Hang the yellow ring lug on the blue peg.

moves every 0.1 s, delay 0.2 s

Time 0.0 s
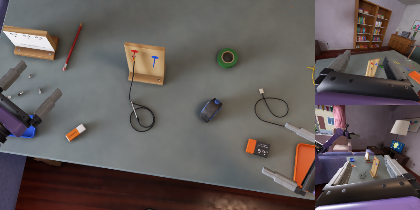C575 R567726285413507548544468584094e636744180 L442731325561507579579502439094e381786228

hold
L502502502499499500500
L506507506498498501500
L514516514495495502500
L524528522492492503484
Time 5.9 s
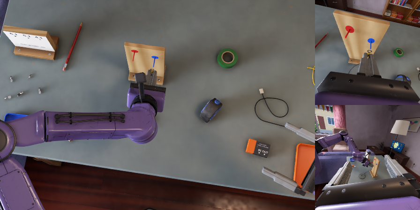C575 R567726285413507548544468584094e636744180 L502794347513560579599500485004e416736290

L501500500
L501500502
L502501504
L502501507
L502502510
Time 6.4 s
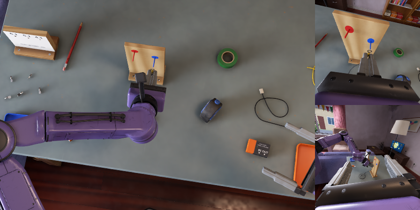C575 R567726285413507548544468584094e636744180 L502794347513560579599500485004e416736290

L502502511
L502502511
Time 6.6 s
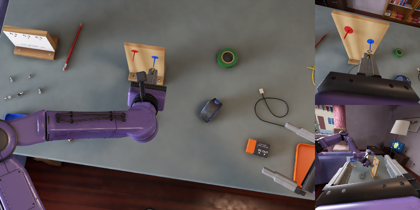C575 R567726285413507548544468584094e636744180 L502795348513560579599500485004e417736290

L502502510
L501502509
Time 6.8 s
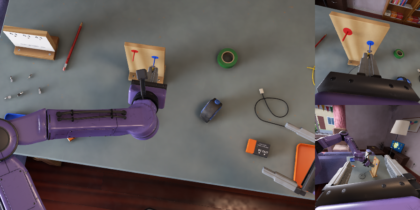C575 R567726285413507548544468584094e636744180 L503795350513560579599500485004e417736291

L501502506
hold
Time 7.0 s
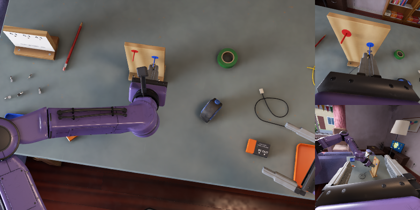C575 R567726285413507548544468584094e636744180 L503795352512560579599500485004e418736291

hold
hold
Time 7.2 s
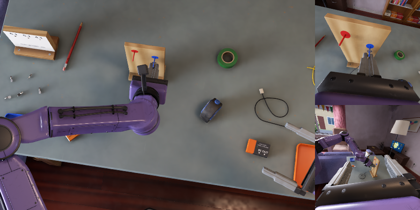C575 R567726285413507548544468584094e636744180 L503796353513560579599500485004e418737291

hold
L500500500500500500524
hold
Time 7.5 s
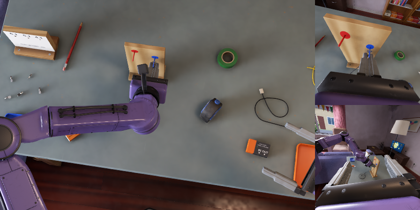C575 R567726285413507548544468584094e636744180 L503796353513560579599500485004e419737291

hold
hold
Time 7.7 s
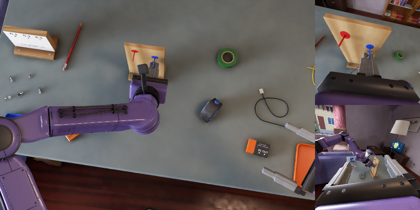C575 R567726285413507548544468584094e636744180 L503796353513560579599500485008e419737291

L499500497
L498500492
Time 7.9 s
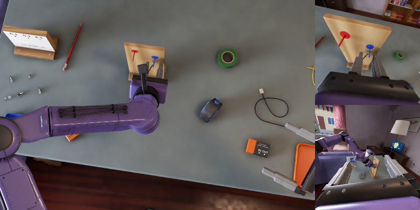C575 R567726285413507548544468584094e636744180 L503796353513560579599500485028e419737291

L497499483
L495497471e490499495
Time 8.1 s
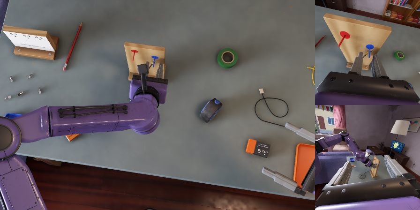C575 R567726285413507548544468584094e636744180 L503796353513560579599500484028e419737291

L493493459501500500540
L492488451501500500540
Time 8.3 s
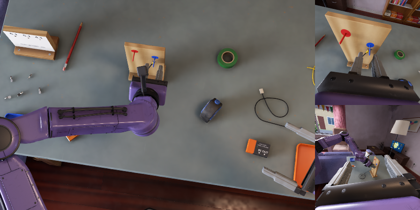C575 R567726285413507548544468584094e636744180 L503796351513560579599500485028e418737291

L491482449500500500540
L492478452500500500533
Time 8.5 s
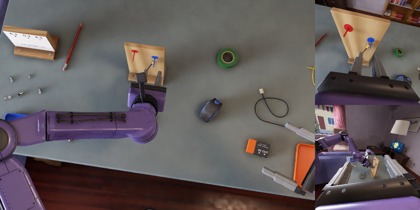C575 R567726285413507548544468584094e636744180 L502795346513560579599500484029e416736290

L493478460
L495481470
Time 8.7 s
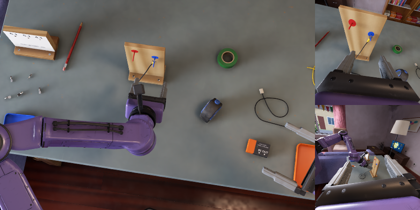C575 R567726285413507548544468584094e636744180 L501793338513559580599499484069e414735288

L497487481
hold
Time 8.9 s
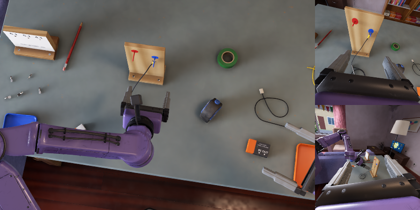C575 R567726285413507548544468584094e636744180 L500789331513559580599499484093e412733286

L499497496
hold
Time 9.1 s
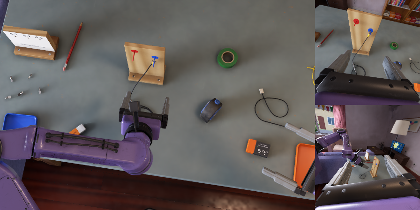C575 R567726285413507548544468584094e636744180 L499787327513559580599499484093e411731285

hold
hold
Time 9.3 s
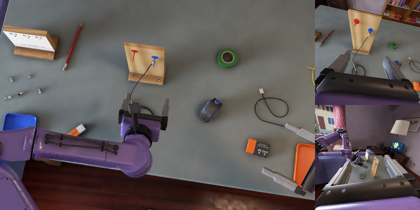C575 R567726285413507548544468584094e636744180 L499786326513559579599499484093e411731285

hold
hold
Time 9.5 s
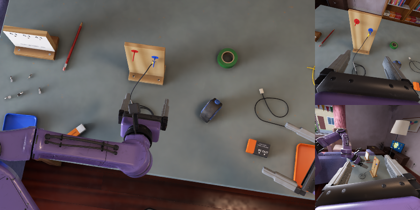C575 R567726285413507548544468584094e636744180 L499786326513559579599500484093e411731285

hold
hold
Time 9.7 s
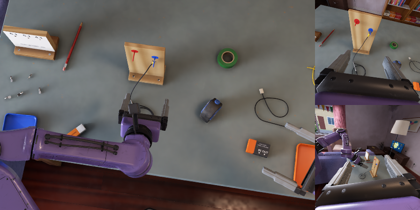C575 R567726285413507548544468584094e636744180 L499786326513559579599500484093e411731285

hold
hold
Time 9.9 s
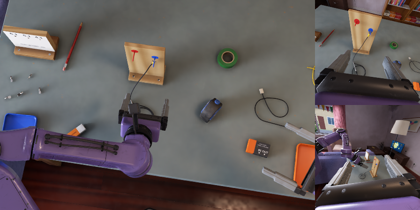C575 R567726285413507548544468584094e636744180 L499786326513559579599500484093e411731285

hold
hold
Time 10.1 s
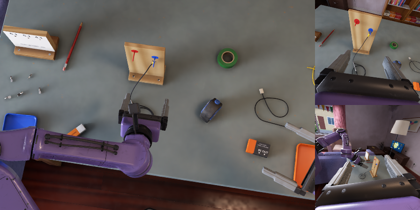C575 R567726285413507548544468584094e636744180 L499786326513559579599500484093e411731285

done
